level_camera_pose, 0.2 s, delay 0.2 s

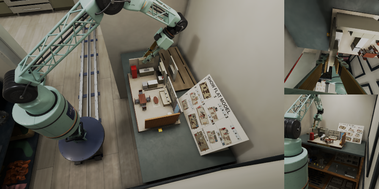R 15 761 807, -62 77 -15, 21 -2 -98, 23. Base. Camera 949, -1 84 54, 100 1 0
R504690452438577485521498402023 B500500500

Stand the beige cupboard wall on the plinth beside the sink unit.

R505691452438577486521499402014
